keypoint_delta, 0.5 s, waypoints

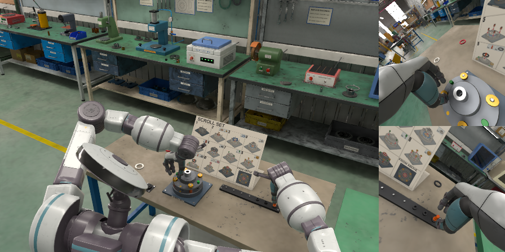R 406 1025 1121, 0 100 0, 51 0 86, 28, tips 21 34 153, 33 82 154, 9 82 154. L -72 995 1260, 0 100 0, 71 0 -71, 32, tips 22 -32 153, 34 -85 154, 9 -85 155. Base. Camera 1104, 0 50 87, 100 0 0

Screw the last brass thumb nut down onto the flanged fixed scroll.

R499499500499501496503501504t500500500i500500500m500500500 L501518490505500500492500499t500501500m500500500 B500500500
